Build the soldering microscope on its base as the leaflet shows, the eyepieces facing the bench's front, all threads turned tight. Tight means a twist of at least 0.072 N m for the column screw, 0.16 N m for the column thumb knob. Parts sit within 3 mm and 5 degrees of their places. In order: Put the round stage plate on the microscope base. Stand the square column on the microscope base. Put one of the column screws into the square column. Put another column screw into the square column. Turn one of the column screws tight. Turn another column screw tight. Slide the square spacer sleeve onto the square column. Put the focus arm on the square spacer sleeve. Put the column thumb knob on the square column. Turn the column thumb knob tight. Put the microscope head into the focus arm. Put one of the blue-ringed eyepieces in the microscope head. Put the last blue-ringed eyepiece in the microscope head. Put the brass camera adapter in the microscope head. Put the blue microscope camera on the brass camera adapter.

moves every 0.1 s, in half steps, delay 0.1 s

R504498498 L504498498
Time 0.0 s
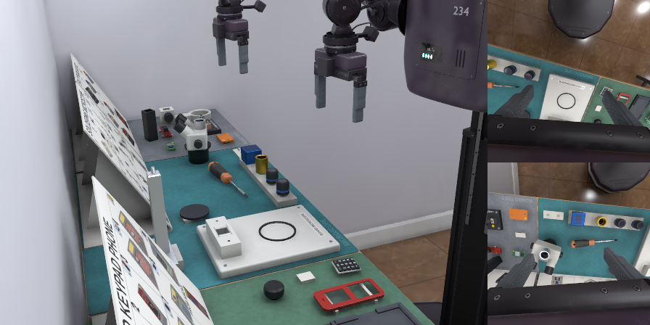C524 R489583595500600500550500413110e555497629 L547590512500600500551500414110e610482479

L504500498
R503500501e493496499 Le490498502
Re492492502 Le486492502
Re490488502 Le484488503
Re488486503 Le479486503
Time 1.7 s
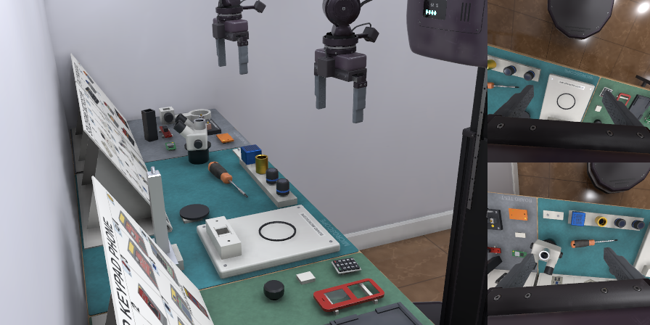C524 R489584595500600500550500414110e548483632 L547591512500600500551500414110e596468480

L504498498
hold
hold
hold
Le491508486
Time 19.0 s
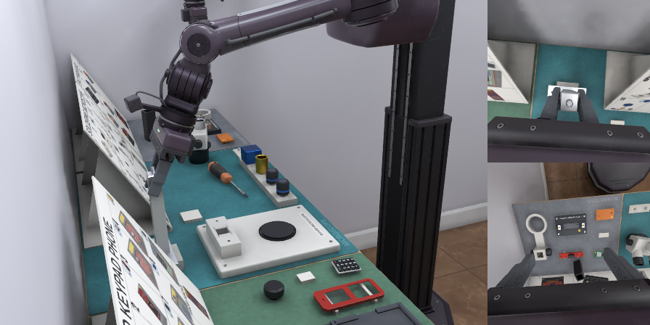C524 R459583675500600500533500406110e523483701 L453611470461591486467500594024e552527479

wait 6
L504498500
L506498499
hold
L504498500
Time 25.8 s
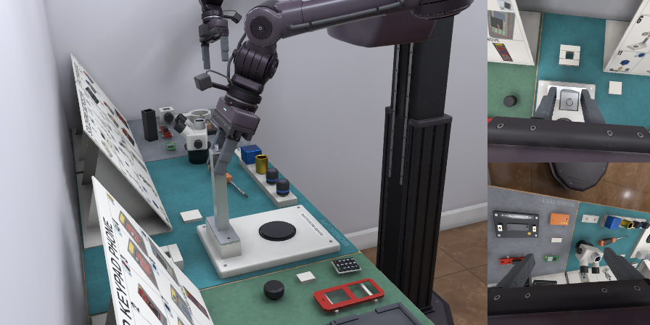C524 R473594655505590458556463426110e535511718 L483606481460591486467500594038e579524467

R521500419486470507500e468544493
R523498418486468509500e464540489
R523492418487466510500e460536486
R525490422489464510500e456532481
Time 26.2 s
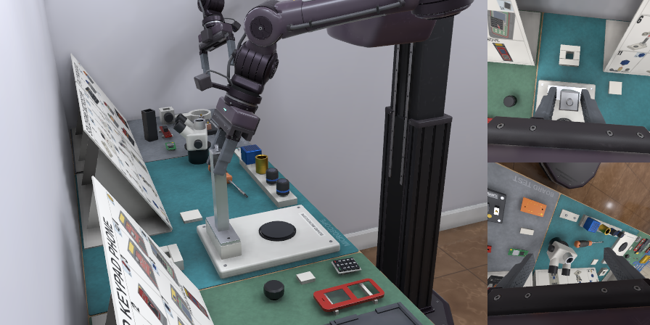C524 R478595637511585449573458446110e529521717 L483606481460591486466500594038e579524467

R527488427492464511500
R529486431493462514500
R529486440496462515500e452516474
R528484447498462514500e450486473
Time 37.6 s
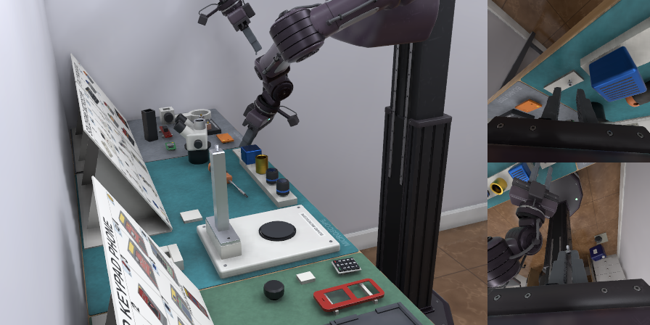C524 R507576622551586504493500600008e500492685 L494643608455587521457500410024e527550522

L490520502502500499500
L490522502
L492520502
L496512500
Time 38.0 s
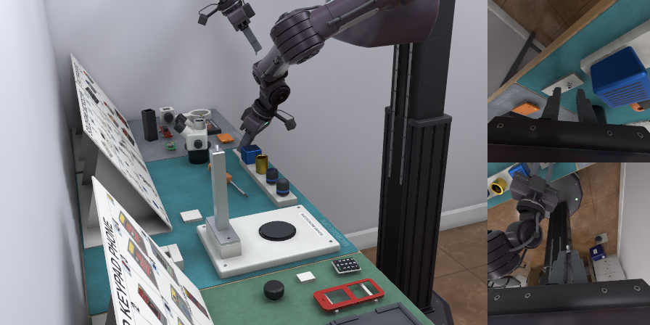C524 R507576622551586504493500600008e500492685 L492647608455587522457500410024e527552524

L500502500
hold
L504498498501500502476
hold
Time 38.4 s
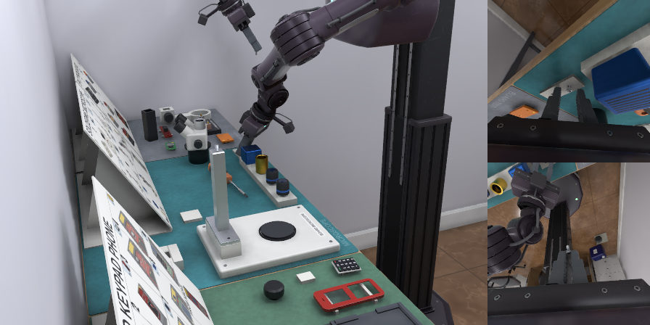C524 R507576622551586504493500600008e500492685 L491649609455587522457500410024e528553525

hold
hold
hold
hold
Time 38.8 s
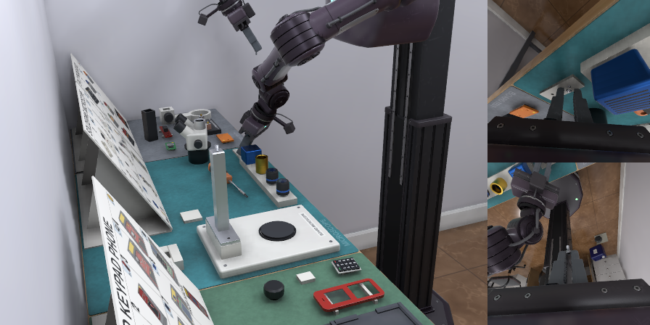C524 R507576622551586504493500600008e500492685 L491649609455586522457500410008e528553524

hold
hold
L502474499e495486498
L503448496500498500500e494476487
L507430477499490498500e499476474
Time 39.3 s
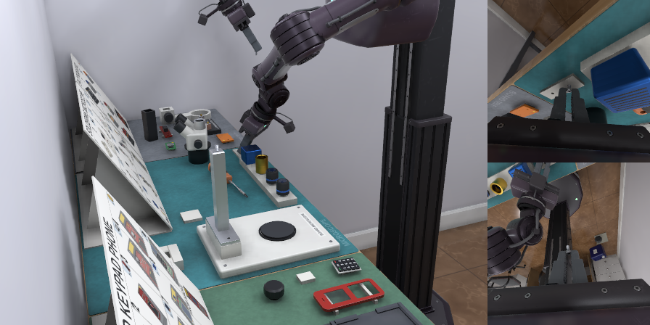C524 R507576622551586504493500600008e500492685 L491647609455586522457501410008e527551524

R504500498 L512424455498482496500e503480461
L517436430499474498500e512486450
L521454410499468498500e521494441
L525472399499468498500e528496438
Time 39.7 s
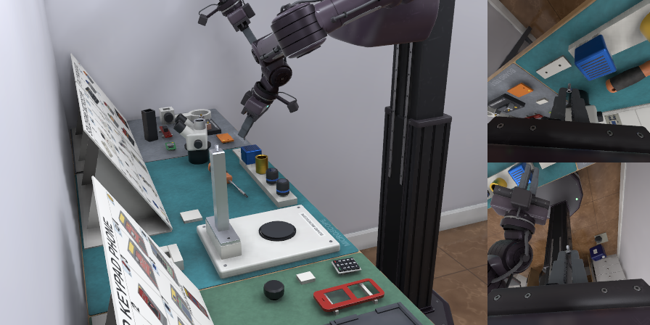C524 R507577622551586504493500600008e500492685 L493631599454587516469501405008e528547515

L525488399498470501500e531496439
L522496412498474501500e529496449
L520500426499478498500e528496456
L521500419500476500500e537496452
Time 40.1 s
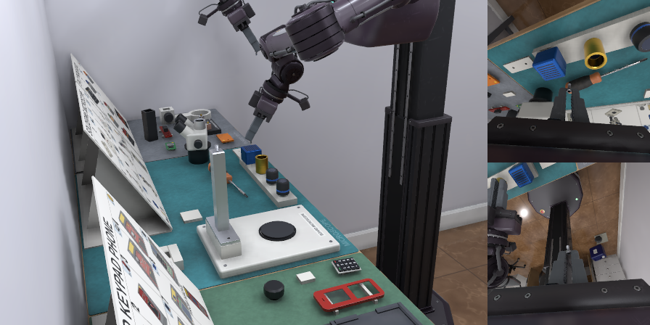C524 R507576622551586504493500600008e500491686 L498627577451587504492501400008e536545499

L526500406498472501500e543494442
L528500396498472501500e550488438
L527498399501472502500e557482442
L521498419501476502500
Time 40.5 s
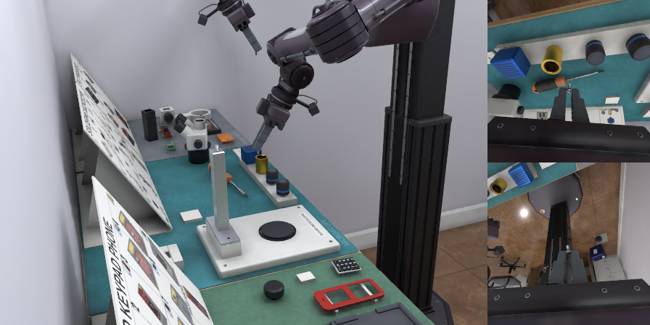C524 R507577622551586504493500600008e500492686 L503628559451587495510500401008e544544489

L515498444499484503500
L509500472498492501500
hold
hold
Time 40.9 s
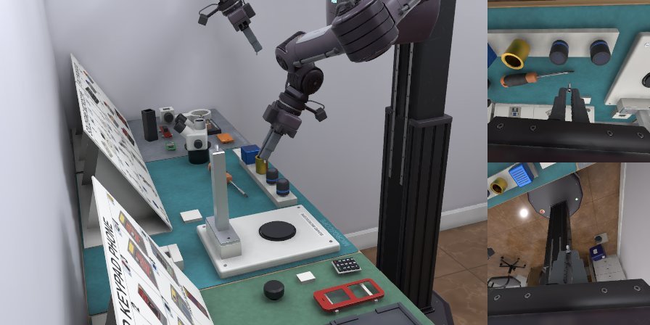C524 R507576622551586504493500600008e500492686 L506627545451587489523500403008e553542481

hold
hold
hold
B501503500
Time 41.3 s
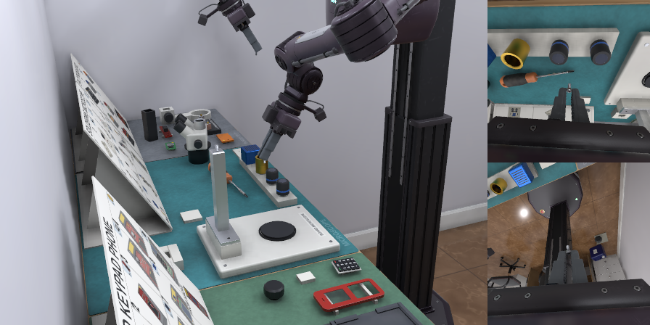C524 R507576622551586504493500600008e500491686 L506627545451587488523500403008e553542482

B505510500
B510521500
B515532500
L501502488 B519542500
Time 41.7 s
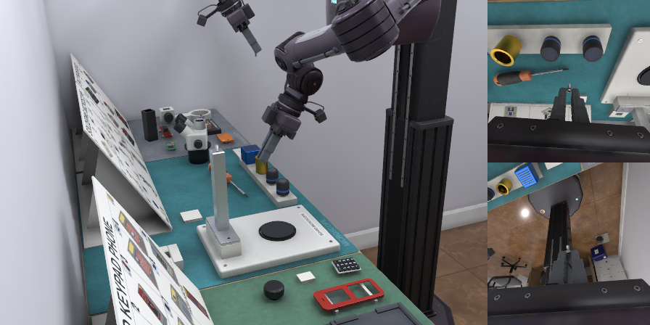C524 R506577616551586503493501600008e500491680 L505627540451587488523499403008e552542476

B522549500
B524554500
B526556500
B526557500
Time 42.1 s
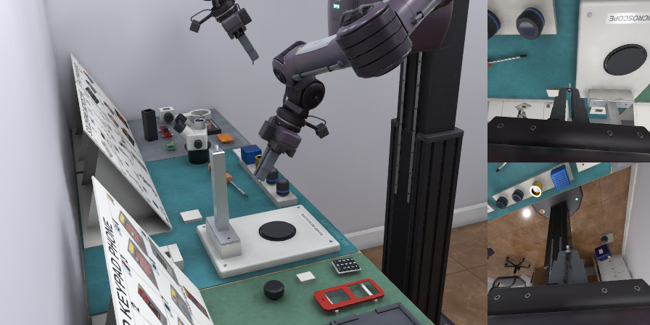C524 R504576590551586504493500600008e497491657 L503628513451587489523500403008e551542453

B525555501
B523550501
B520544500
B516536500
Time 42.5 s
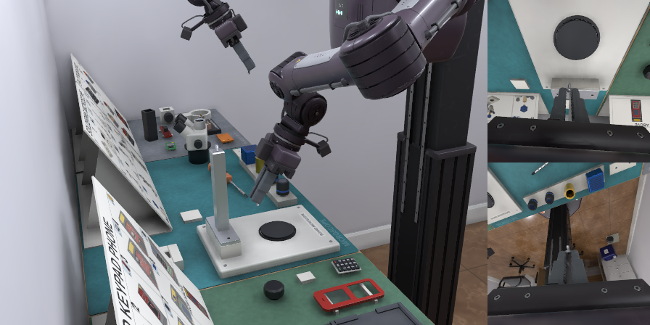C524 R502576563551586504492500600008e495492631 L501628487451587489523500403008e548542427

R503498507498500501500 B512526500
B507516500
hold
hold
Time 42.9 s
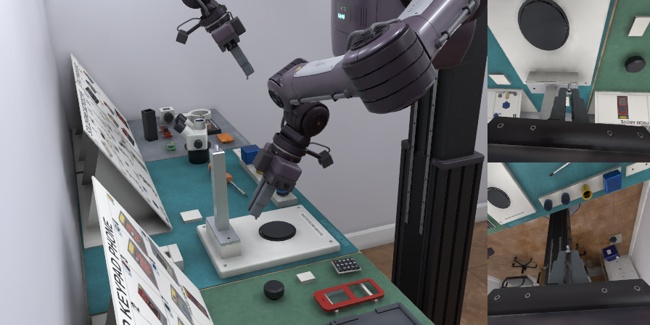C524 R501576552550586504492500600008e494492618 L500628476451587489523501403008e547542413

hold
hold
hold
hold
